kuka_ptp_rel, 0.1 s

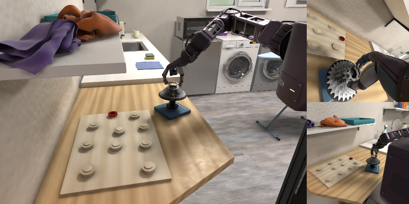R joints 117 68 -126 132 52 -72 89, 447 -252 1022, 0 -1 -100, 96 -30 1, 49, tips 13 9 105, 19 71 105, 5 70 105, -8 35 51, -18 34 46. Torso joints 705. Base. Camera 463 583 1335, 8 -90 -44, -100 -8 0

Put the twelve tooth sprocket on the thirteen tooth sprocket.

PTP_REL {A1 -0.24, A2 -0.24, A3 -0.10, A4 -0.46, A5 0.44, A6 0.46, A7 -0.72}
GRIP(34.2)
